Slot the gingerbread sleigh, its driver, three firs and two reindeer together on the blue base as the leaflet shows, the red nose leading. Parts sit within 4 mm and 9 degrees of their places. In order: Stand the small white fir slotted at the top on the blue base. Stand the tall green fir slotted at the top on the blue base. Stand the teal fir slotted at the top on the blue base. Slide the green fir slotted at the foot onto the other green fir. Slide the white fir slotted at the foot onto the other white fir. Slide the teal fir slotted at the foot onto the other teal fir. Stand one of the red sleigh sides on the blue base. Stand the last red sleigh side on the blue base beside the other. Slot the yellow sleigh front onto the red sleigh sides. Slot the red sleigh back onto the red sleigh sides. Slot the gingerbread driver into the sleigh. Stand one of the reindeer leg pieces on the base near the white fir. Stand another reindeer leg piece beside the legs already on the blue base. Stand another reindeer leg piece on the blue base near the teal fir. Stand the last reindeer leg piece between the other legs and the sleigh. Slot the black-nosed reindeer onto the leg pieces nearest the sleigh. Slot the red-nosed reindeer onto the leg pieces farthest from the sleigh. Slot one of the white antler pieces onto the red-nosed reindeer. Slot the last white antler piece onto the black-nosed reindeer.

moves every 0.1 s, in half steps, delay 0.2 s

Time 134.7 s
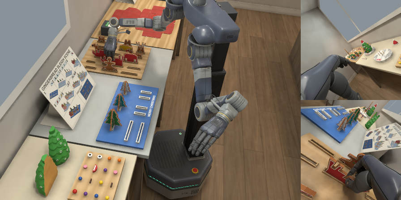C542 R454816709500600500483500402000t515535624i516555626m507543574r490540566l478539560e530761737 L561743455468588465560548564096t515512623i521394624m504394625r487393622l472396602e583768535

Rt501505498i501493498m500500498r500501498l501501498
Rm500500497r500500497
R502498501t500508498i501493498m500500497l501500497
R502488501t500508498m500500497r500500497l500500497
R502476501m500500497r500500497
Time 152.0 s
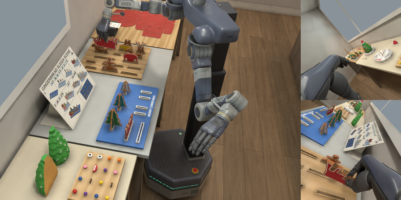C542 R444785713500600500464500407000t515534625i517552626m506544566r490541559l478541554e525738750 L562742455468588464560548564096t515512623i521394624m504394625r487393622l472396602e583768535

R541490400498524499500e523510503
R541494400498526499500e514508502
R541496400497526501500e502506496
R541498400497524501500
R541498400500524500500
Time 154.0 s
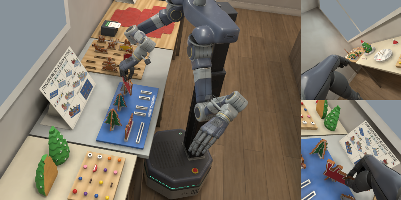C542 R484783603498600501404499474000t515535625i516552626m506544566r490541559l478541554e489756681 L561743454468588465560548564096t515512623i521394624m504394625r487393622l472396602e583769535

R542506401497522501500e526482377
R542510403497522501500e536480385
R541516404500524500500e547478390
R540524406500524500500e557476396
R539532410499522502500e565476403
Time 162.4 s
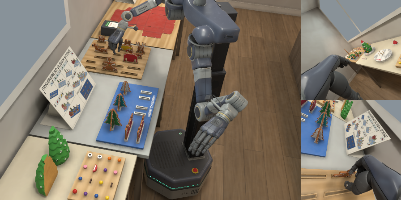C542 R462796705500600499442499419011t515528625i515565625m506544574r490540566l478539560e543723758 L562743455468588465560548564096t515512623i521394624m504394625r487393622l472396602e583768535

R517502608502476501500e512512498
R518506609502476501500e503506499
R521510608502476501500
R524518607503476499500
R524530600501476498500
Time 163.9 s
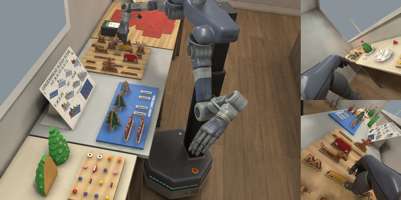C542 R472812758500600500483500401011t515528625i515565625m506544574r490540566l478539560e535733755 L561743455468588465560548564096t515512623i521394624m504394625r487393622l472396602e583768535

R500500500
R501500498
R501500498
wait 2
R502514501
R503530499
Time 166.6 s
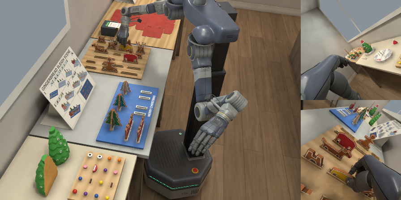C542 R472817758500600500483500402000t515538624i516557626m507544571r490540563l479539557e534736754 L561743455468588465560548564096t515512623i521394624m504394625r487393622l472396602e583769535

R502456501
R502470501l500501499
R502486501
hold
hold
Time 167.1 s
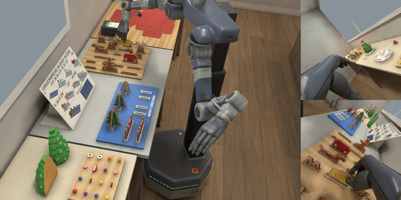C542 R472808758500600500483500401000t515538625i516557626m507544569r490541561l479540555e537731756 L561743455468588464560548564096t515512623i521394624m504394625r487393622l472396602e583768535

R502482496
R501462492
R500444474e524468510
R499432450e532462511
R498438426e529468509
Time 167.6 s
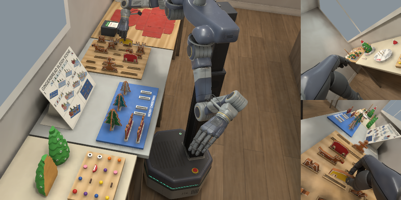C542 R472803757500600500483500402000t515538625i516557626m507544569r490541561l479540555e539727757 L561742455468588464560548564096t515512623i521394624m504394625r487393622l472396602e583768535

R496452408498502499500e526474506
R495466395e514484503
R496478393e508494501
R497488391e496496500
R498492389498502499500e489498500
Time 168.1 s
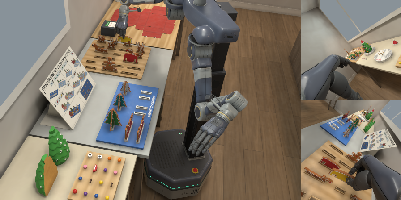C542 R470790733501600500482500402000t515538625i516557626m507544569r490541561l479540555e545721758 L561742455468588464560548564096t515512623i521394624m504394625r487393622l472396602e583768535

R499496390e481498499
R501498390e473498498
R503498391497500501500e467502495
R503498391e459498494
R506500390498502499500e448498490
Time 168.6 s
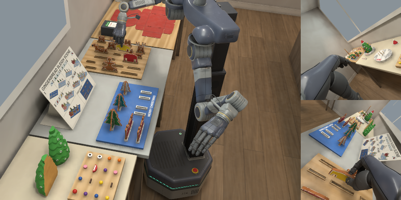C542 R469788703502600499481500402000t515538625i516557626m507544569r490541561l479540555e538721758 L561743455468588465560548564096t515512623i521394624m504394625r487393622l472396602e583768535

R509500392498502499500e444494488
R512498390e436492483
R511498392498502499500e427488477
R514498391e420490468
R518500393e417488460
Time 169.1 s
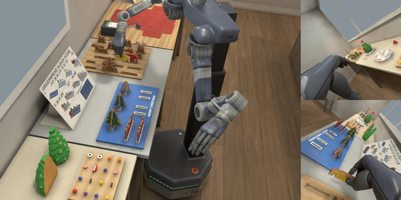C542 R471788670502600498480499402000t515538625i516557626m507544569r490541561l479540555e521718754 L561743455468588465560548564096t515512623i521394624m504394625r487393622l472396602e583769535

R519498394t502505498e414486450
R520498392498502499500e412484441
R522498392e413488428
R524498393497502501500e419492422
R526498394e428504417
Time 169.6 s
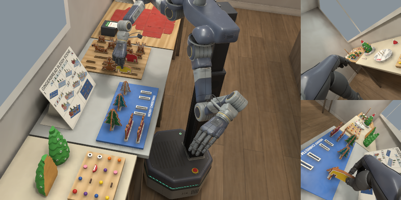C542 R475789643503600498479498402000t516538624i516557626m507544569r490541561l479540555e497714738 L561743455468588465560548564096t515512623i521394624m504394625r487393622l472396602e583768535

R528498395498502499500e437518412
R529498395e445526407
R529500395498502499500e454530401
R531500396496502498500e464532403
R531498396e472532398
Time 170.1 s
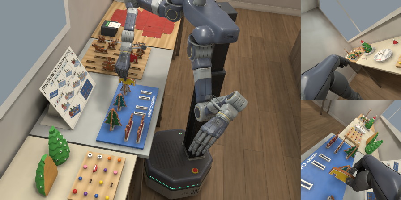C542 R482788613503600497479498402000t516538624i516557626m507544569r490541561l479540555e480719713 L561743454468588465560548564096t515512623i521394624m504394625r487393622l472396602e583768535

R533500397498502499500e479524392
R534502400e488520391
R534508400t500504499i500494498e498524393
R534514400497502501500e506522395
R530526411e513522404
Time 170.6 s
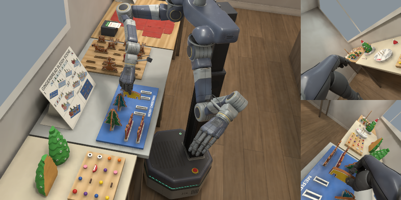C542 R491789584505600496477497403000t516538624i516557626m507544569r490541561l479540555e475725684 L561743454468588465560548564096t515512623i521394624m504394625r487393622l472396602e583768535

R526536424e520528420
R517540453e518530449
R508536481e512522477
R501520498
R501506503498500499500
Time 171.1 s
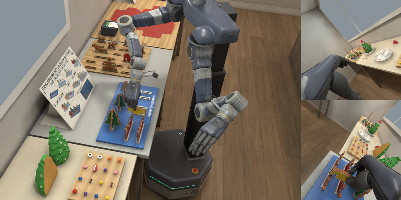C542 R497798563504600496477497403000t515538624i516556626m507544569r490541561l479540555e479732666 L562743454468588465560548564096t515512623i521394624m504394625r487393622l472396602e583769535

hold
hold
hold
hold
hold
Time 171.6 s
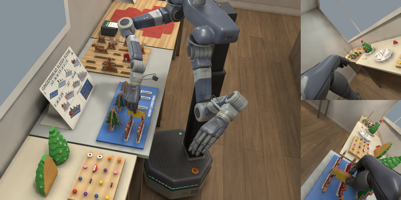C542 R497800563505600495477496403000t515538624i516556626m507544569r490541561l479540555e479732666 L561743454468588465560548564096t515512623i521394624m504394625r487393622l472396602e584769535

R502496505
hold
R501498503
hold
hold
R501502503498498499500
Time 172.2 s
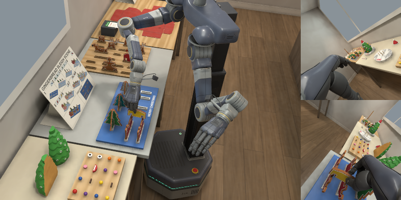C542 R497800563505600495476496403000t515538624i516556626m507544569r490541561l479540555e479732666 L561743454468588465560548564096t515512623i521394624m504394625r487393622l472396602e584769535

R501506503496496500500
R501506503496494500500
R503508503497494501500
R503518503
R501528503
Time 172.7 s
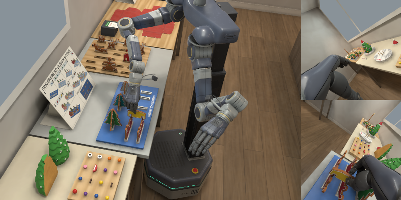C542 R497801563505600493480494402000t515538624i516556626m507544569r490541561l479540555e479734667 L561743454468588465560548564096t515512623i521394624m504394625r487393622l472396602e584769535

R501532503
R503532503
R501532503e507514494
R502530501e507510494
R501518503
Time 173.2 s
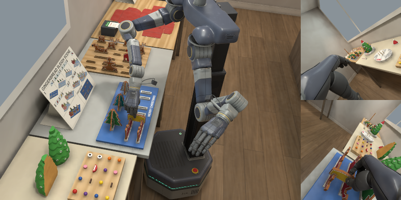C542 R497810563505600493481494402000t515538624i516556626m507544569r490541561l479540555e481738666 L561743454468588465560548564096t515512623i521394624m504394625r487393622l472396602e584769535

hold
hold
R501500503
Rt500504499i501496499
Rt500501500i500499500
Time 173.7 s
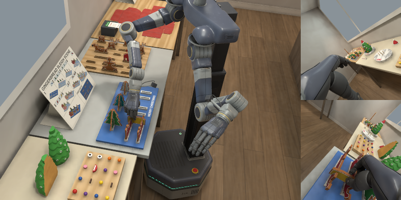C542 R497812563505600492480494402000t515538624i516556626m507544569r490541561l479540555e481739666 L562743454468588465560548564096t515512623i521394624m504394625r487393622l472396602e583768535

Rt500499500i500501500
Rt500498500i500502500
Rt500496500i499503500
Rt500495500i499504500
Rt500493500i499507500m500500502r500500502l500500502
hold
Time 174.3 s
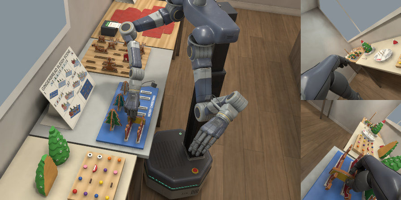C542 R497812563505600493480494402002t515534625i516559626m507544569r490541561l479540555e481739666 L561743454468588465560548564096t515512623i521394624m504394625r487393622l472396602e583768535

Rm500500502
Rm500500502r500500502l500500502
Rm500500502r500500502
Rm500500502r500500502
R501496503m500500502r500500502l500499501
R501488503
R501476503
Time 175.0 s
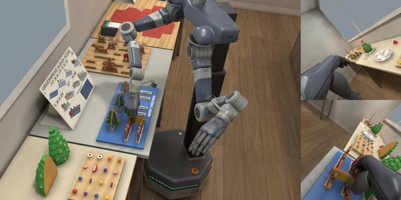C542 R497812563505600493480494402010t515529625i515565626m507544573r490541565l478540558e481739666 L561743454468588465560548564096t515512623i521394624m504394625r487393622l472396602e583768535

R502462501l501500501
R501454503
R503458503
R503470503e492478499
R502484501
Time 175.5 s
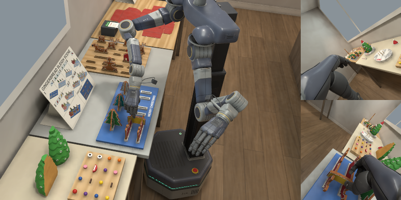C542 R497804563504600492480494402010t515529625i515565626m507544574r490541566l479539560e479735667 L561743454468588465560548564096t515512623i521394624m504394625r487393622l472396602e583768535

R502494501
hold
hold
hold
B499501500
B491504500
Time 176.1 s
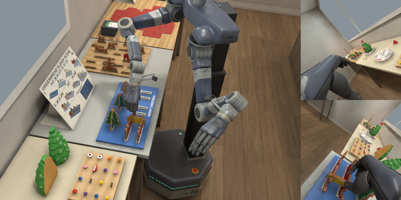C542 R497801563505600493480494402010t515529625i515565626m507544574r490541566l479539560e479733667 L561743454468588465560548564096t515512623i521394624m504394625r487393622l472396602e584769534

B478510499
B465516498
B461518498
B466516498
B478510499
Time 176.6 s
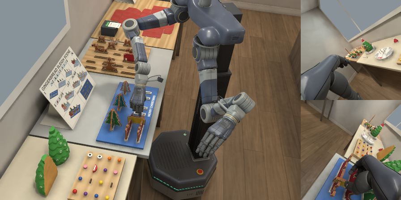C542 R511801561505600492480494402010t515529625i515565626m507544574r490541566l479539560e493733664 L575743452468588465560548564096t515512623i521394624m504394625r487393622l472396602e597769532

hold
R480504507499500497500
hold
hold
R512496498
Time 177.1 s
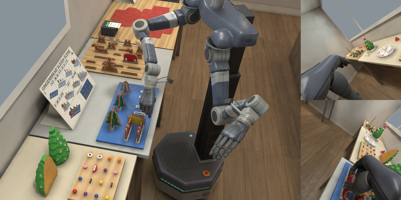C542 R515802560505600492480493402010t515529625i515565626m507544574r490541566l479539560e499733664 L578742451468588465561548563096t515512623i521394624m504394625r487393622l472396602e602769530

hold
hold
hold
hold
hold
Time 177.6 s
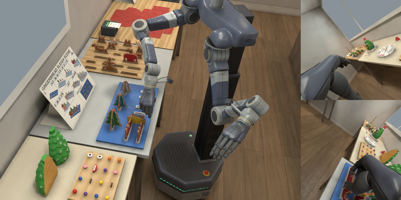C542 R517801560505600492480493402010t515529625i515565626m507544574r490541566l479539560e499733663 L580743450467588465560548564096t515512623i521394624m504394625r487393622l472396602e603769530

R502486512
R501472524
R492470553
R485476580502500501500e485482574
R479484599e487478590
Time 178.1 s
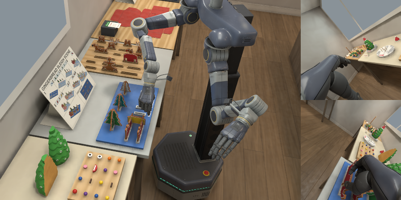C542 R516797565505600492480493402010t515529625i515565626m507544574r490541566l479539560e497731670 L580743450467588465560548564096t515512623i521394624m504394625r487393622l472396602e603769530

R479492606502498501500e494478599
R480496608e504480603
R480498608e511474600
R480500608502500501500
R478500608
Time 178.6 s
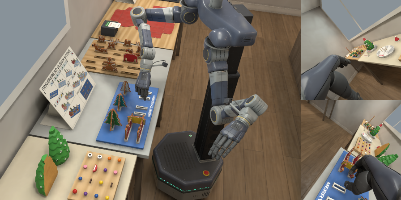C542 R509795596504600493481494402010t515529625i515565626m507544574r490541566l479539560e497726697 L580743450467588465560548564096t515512623i521394624m504394625r487393622l472396602e603769530

R478500608504498502500e529448589
R478500608
R478500608
R478500608
R480498608502500501500
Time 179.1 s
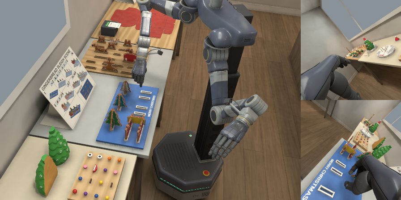C542 R503795622503600495481495402010t515529625i515565626m507544574r490541566l479539560e506713722 L580743450467588465560548564096t515512623i521394624m504394625r487393622l472396602e603769530

R477500609504500502500
R477500609
R478498608e594532572
R480500608502498501500e593528559
R481500606e585522545
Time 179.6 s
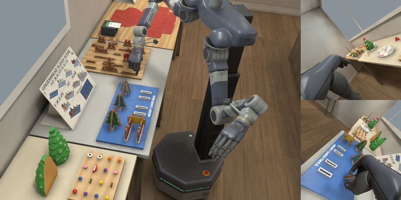C542 R497795652502600496481497402010t515529625i515565626m507544574r490541566l479539560e528712743 L580743451467588465560548564096t515512623i521394624m504394625r487393622l472396602e603769530

R478500608502498501500e575520533
R478500608e567516525
R478500608504498502500e554516515 L502498501
R478500608e543510511
R478502608e534510507
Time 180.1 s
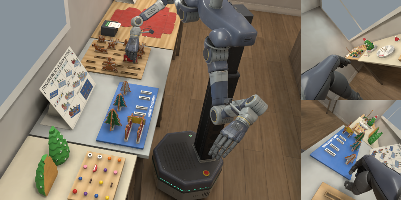C542 R491795681501600497482498402010t515529625i515565626m507544574r490541566l479539560e549717752 L580742450467588465560548564096t515512623i521394624m504394625r487393622l472396602e603768530

R478504608502498501500e522506505
R479510606e514512502
R479518604e503514499
R482530592502500501500
R484542578504500502500
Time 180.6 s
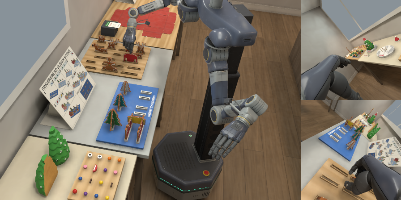C542 R484798713501600498483498401010t515529625i515565626m507544574r490541566l479539560e555721753 L580743451467588465560548564096t515512623i521394624m504394625r487393622l472396602e603769530

R491542548
R497536523
R500520506
R502506501
hold
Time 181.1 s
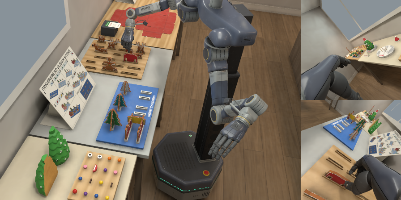C542 R482807722500600499483499401010t515529625i515565626m507544574r490541566l479539560e553728752 L580743451467588465561548564096t515512623i521394624m504394625r487393622l472396602e603769530

hold
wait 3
R501500498
hold
hold
hold
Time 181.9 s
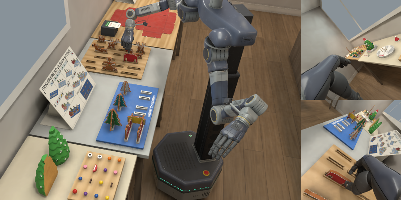C542 R482807722500600500483500401010t515529625i515565626m507544574r490541566l479539560e553728752 L580743451467588465560548564096t515512623i521394624m504394625r487393622l472396602e603769530

R504514502
R504532500e493512495
R504540500
R502536501
R502522501
